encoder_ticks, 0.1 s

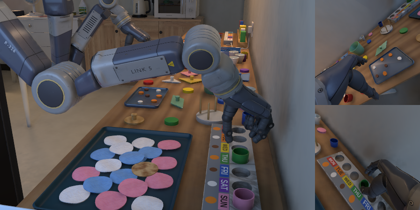R joints 0 52 3 52 21 -73 -23, 679 -131 75, -6 15 -99, 92 39 1, 42, tips 15 18 125, 24 74 126, 6 75 126, -10 42 58, -22 41 53. L joints 96 8 -48 135 34 -109 -27, 313 338 123, 0 0 -100, -100 0 0, 96, tips 15 12 123, 21 -106 124, 4 -106 125, -13 -107 122, -28 -104 102. Torso joints 547. Base. Camera 646 -797 384, -21 91 -35, 97 22 -1
2047,2639,2077,2639,2285,1219,1789,42,15,18,125,24,74,126,6,75,126,-10,42,58,-22,41,53,3142,2140,1504,3581,2437,812,1743,96,15,12,123,21,-106,124,4,-106,125,-13,-107,122,-28,-104,102,547,0,0,2048

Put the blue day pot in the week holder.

2006,2659,2039,2629,2264,1228,1767,44,15,17,125,24,76,126,6,75,126,-10,41,63,-21,39,57,3142,2140,1504,3580,2437,813,1743,96,15,12,123,21,-106,124,4,-106,125,-13,-107,122,-28,-104,102,547,0,0,2048
